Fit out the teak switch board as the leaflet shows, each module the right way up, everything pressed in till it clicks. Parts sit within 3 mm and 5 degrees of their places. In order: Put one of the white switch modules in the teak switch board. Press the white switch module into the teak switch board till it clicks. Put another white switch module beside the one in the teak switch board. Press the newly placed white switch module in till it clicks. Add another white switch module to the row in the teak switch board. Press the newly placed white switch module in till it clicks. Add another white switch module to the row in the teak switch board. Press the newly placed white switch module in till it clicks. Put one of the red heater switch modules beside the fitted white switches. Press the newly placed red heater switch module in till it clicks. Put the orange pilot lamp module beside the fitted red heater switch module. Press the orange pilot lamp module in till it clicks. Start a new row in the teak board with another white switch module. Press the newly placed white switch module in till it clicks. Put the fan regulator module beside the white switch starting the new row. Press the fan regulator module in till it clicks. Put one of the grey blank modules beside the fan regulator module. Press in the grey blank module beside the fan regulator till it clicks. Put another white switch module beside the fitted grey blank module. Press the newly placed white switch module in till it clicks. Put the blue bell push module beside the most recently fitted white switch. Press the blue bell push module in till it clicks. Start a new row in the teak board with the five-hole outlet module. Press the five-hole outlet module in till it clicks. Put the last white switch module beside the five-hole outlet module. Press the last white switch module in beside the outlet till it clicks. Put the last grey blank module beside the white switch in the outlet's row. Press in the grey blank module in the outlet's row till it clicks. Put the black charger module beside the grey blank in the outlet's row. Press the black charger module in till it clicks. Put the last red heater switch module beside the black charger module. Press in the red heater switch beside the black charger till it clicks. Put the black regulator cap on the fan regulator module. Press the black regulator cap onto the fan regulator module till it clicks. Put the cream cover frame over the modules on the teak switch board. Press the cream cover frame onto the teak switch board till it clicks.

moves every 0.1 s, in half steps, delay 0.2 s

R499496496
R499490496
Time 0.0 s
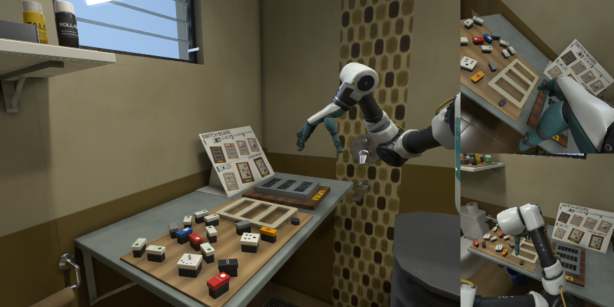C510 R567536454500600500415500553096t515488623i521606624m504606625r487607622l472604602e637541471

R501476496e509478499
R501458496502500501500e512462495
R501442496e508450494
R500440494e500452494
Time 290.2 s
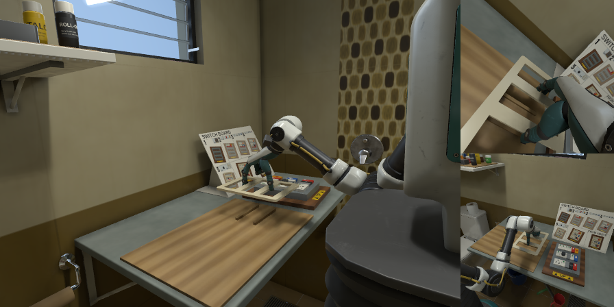C510 R523568476500600500420500560087t515497625i523600626m506599625r490542556l478542551e594560415

R567496591
R564494588500498500500
R564494588500498500500
R563494590502496501500
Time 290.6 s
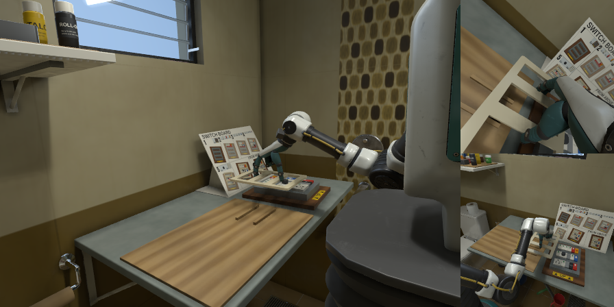C510 R537567497500600500418500558087t515497625i523600626m506599625r490543556l478542551e611546431

R565496591
R563496590502498501500
R561496585500498500500
R551494571
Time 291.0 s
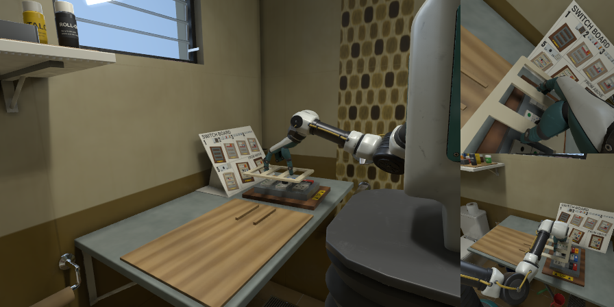C510 R548567513500600500417500556087t515497625i523600626m506599625r490543556l478542551e615538437

R538494550502498501500
R521496526
hold
hold
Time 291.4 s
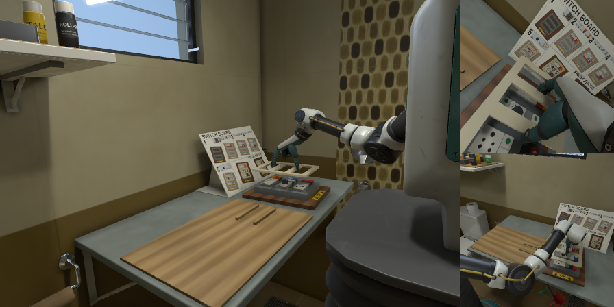C510 R558567527499600500416500555087t515497625i523600626m506599625r490542556l478542551e611531443

R499496496501500498500
R499496496
hold
R501504496
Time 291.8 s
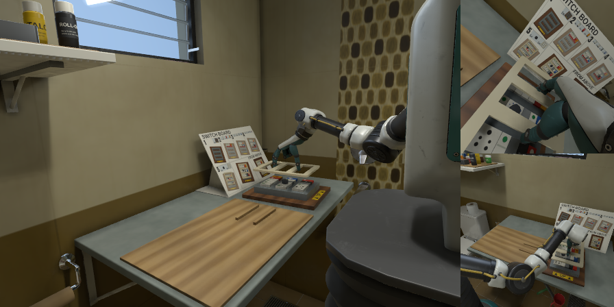C510 R558567527500600500416500555087t515497625i523600626m506599625r490543556l478542551e611531443

R502522494
R502538494
R502546494501500498500
R501540496
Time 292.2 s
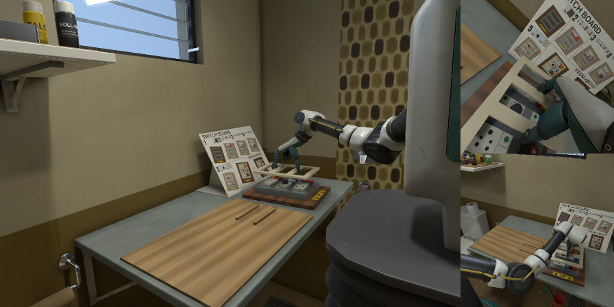C510 R558571527500600500416500555087t515497625i523600626m506599625r490543556l478542551e611532443

R500532494
R501516496
hold
Rt501544497i500477502m500477499r500501500
